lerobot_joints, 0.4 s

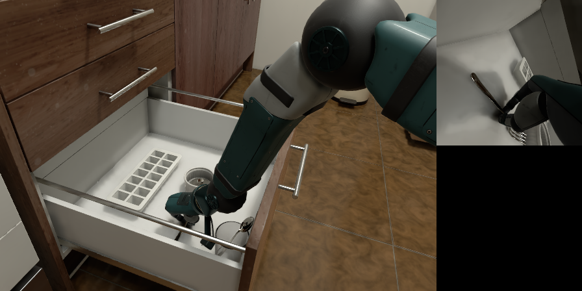R joints 17 72 90 -24 -31, 645 -179 15, 6 -34 -94, 99 13 2, 0, tips 15 37 124, 16 55 126, 6 44 69. Torso joints 164. Camera 337 252 625, 39 -72 -58, -86 -51 6
{"j1.pos": 16.6, "j2.pos": 71.7, "j3.pos": 89.8, "j4.pos": -23.9, "j5.pos": -30.9, "grip.pos": 0, "thumb_x.pos": 14.8, "thumb_y.pos": 37.0, "thumb_z.pos": 124.2, "index_x.pos": 16.2, "index_y.pos": 54.7, "index_z.pos": 125.6, "middle_x.pos": 6.4, "middle_y.pos": 43.8, "middle_z.pos": 68.9, "t1.pos": 164.5}

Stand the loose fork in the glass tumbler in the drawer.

{"j1.pos": 17.0, "j2.pos": 68.6, "j3.pos": 91.7, "j4.pos": -22.7, "j5.pos": -31.0, "grip.pos": 0, "thumb_x.pos": 15.4, "thumb_y.pos": 41.5, "thumb_z.pos": 122.9, "index_x.pos": 16.7, "index_y.pos": 51.5, "index_z.pos": 124.5, "middle_x.pos": 6.4, "middle_y.pos": 43.7, "middle_z.pos": 68.3, "t1.pos": 164.5}
